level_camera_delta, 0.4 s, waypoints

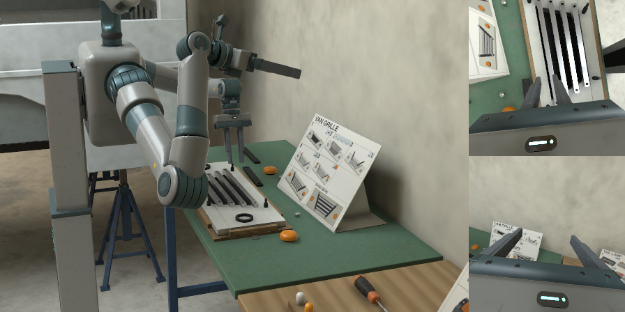R 122 302 1623, 86 29 43, 46 -5 -89, 128. L 2 721 2124, 8 95 -31, -96 -1 -27, 31. Base. Camera 816, 0 32 95, 100 1 0

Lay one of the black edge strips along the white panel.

R500500500500500500500 L555525605500503499503 B500500500
